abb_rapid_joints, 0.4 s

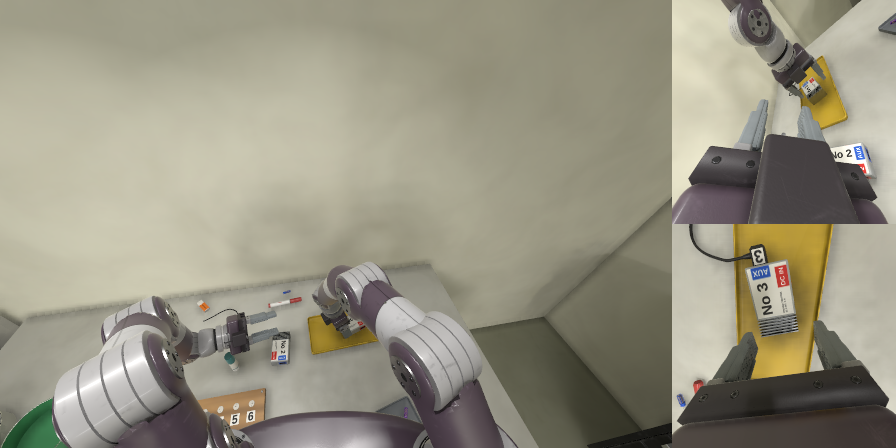R joints -29 46 47 58 -27 33 -63, 460 -27 80, 10 -23 -97, -90 -43 1, 76. L joints 38 30 79 58 -107 -83 -42, 397 184 211, 39 -90 -18, -59 -9 -81, 43. Torso joints 880. Base. Camera 28 1 915, 76 -1 -65, -1 -100 0
T_ROB_R: MoveAbsJ [-29.3,46.2,47.3,57.8,-26.7,33.0,-63.3], vmax, fine, tool0;
T_ROB_R: g_MoveTo 75.6;
T_ROB_L: MoveAbsJ [38.2,29.6,79.0,57.6,-107.1,-83.3,-41.8], vmax, fine, tool0;
T_ROB_L: g_MoveTo 42.6;
Set_torso [879.9];
Set_base [0.0,0.0,0.0];

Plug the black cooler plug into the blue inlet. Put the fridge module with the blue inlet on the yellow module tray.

T_ROB_R: MoveAbsJ [-30.8,30.6,51.0,70.0,-25.8,33.4,-62.6], vmax, fine, tool0;
T_ROB_L: MoveAbsJ [38.2,29.6,78.9,57.6,-107.0,-83.3,-41.7], vmax, fine, tool0;
